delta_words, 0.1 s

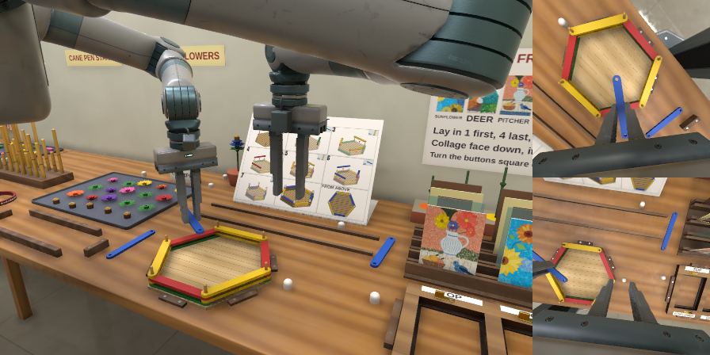R 41 248 645, 0 100 0, 89 0 -46, 36. L -179 348 747, 0 100 1, -88 0 -47, 17. Base. Camera 440, 0 32 95, 100 1 0

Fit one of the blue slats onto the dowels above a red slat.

R right 0 tipaway 0 L right 2 down 1 near 88 ccw 21 close 17 B500500500
